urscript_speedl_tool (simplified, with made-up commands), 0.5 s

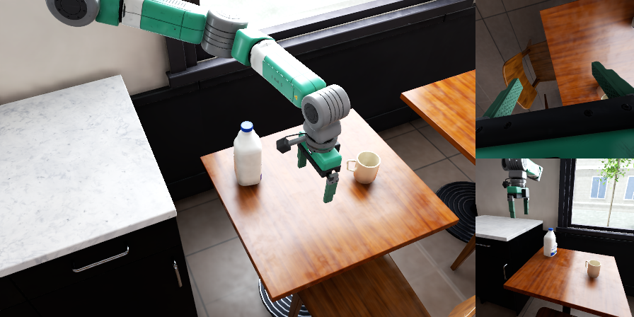R 160 790 684, 0 100 0, -40 0 92, 110. Base. Camera 1969, -2 72 69, 100 3 0

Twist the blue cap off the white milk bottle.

speedl(in_tool([0.000, 0.000, 0.000, 0.00, 0.00, 0.00]), a=5)
rq_move(0)
set_base([0.127, -0.001, -0.002])
